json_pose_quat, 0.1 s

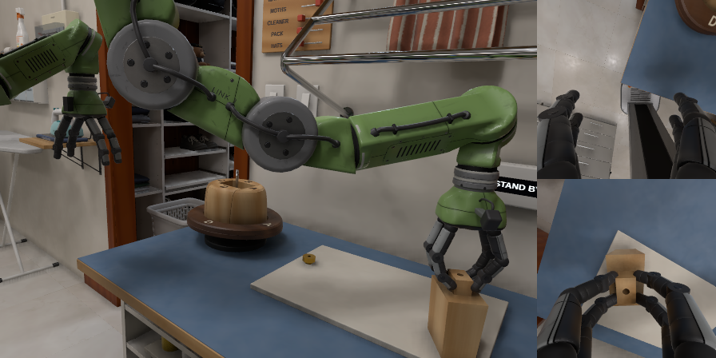R 338 -630 132, 0 0 -100, -25 97 0, 19, tips 18 -18 145, 18 17 146, -18 17 146, -18 -18 146. L 349 169 251, 0 0 -100, 0 -100 0, 126, tips 18 74 147, 18 -74 147, -18 -74 147, -18 74 147. Base. Camera -302 -556 403, 90 37 -21, 39 -92 4
{"right": {"position": [0.338, -0.630, 0.132], "rotation": [0.000, -0.124, 0.992, 0.000], "gripper": 0.019, "thumb": [0.018, -0.018, 0.145], "index": [0.018, 0.017, 0.146], "middle": [-0.018, 0.017, 0.146], "ring": [-0.018, -0.018, 0.146]}, "left": {"position": [0.349, 0.169, 0.251], "rotation": [0.000, -1.000, 0.000, -0.001], "gripper": 0.126, "thumb": [0.018, 0.074, 0.147], "index": [0.018, -0.074, 0.147], "middle": [-0.018, -0.074, 0.147], "ring": [-0.018, 0.074, 0.147]}, "base": [0.000, 0.000, 0.000]}

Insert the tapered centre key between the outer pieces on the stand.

{"right": {"position": [0.339, -0.626, 0.146], "rotation": [0.000, -0.129, 0.992, 0.001], "gripper": 0.005, "thumb": [0.018, 0.009, 0.131], "index": [0.018, -0.022, 0.122], "middle": [-0.018, -0.022, 0.122], "ring": [-0.018, 0.022, 0.122]}}
